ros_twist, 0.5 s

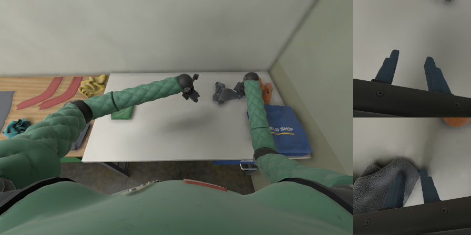R 837 -467 835, 17 -1 -99, -57 -81 -9, 26. L 708 -107 971, 27 -33 -90, -77 -64 0, 44. Base. Head 0 58. Camera 133 -2 1675, 52 0 -85, 0 -100 0

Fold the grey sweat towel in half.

right_twist: {linear: {x: 0.007, y: 0.011, z: -0.002}, angular: {x: 0.00, y: 0.00, z: 0.00}}
right_gripper: {position: 0.010}
left_twist: {linear: {x: 0.000, y: 0.000, z: 0.000}, angular: {x: 0.00, y: 0.00, z: 0.00}}
left_gripper: {position: 0.044}
cmd_vel: {linear: {x: 0.000, y: 0.000}, angular: {z: 0.000}}
head: {pan: 0.00, tilt: 0.00}
